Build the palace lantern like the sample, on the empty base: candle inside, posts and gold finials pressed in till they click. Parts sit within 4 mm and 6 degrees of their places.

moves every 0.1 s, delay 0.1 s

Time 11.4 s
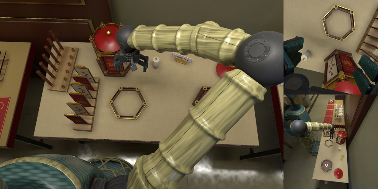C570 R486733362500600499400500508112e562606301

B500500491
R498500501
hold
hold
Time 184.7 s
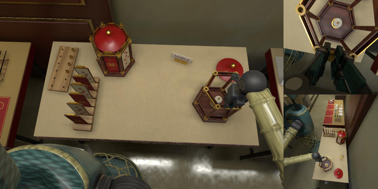C570 R595742322499600500599501487013e613686203

R522503495
R519503496
R517505496
R513506497
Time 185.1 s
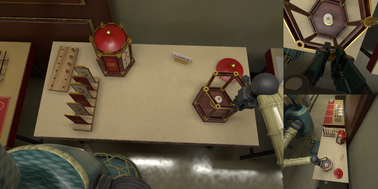C570 R605744320500600500599500487013e612689200

R507507498
R503507499
R500505500
hold
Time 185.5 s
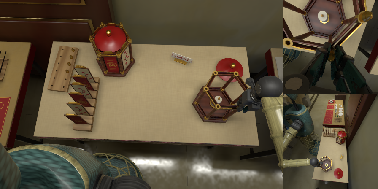C570 R609747320500600500599500487013e612690199

hold
hold
hold
R498499500
R497498501
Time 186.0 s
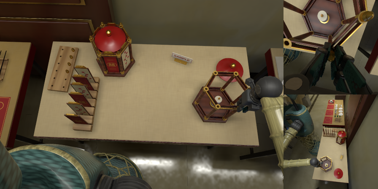C570 R608747320500600500599500487013e612690200

hold
hold
hold
R499501500
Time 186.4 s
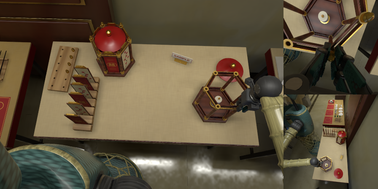C570 R608747320500600500599500487013e612689200

R499503500
R500504500
R500505500
R499506500
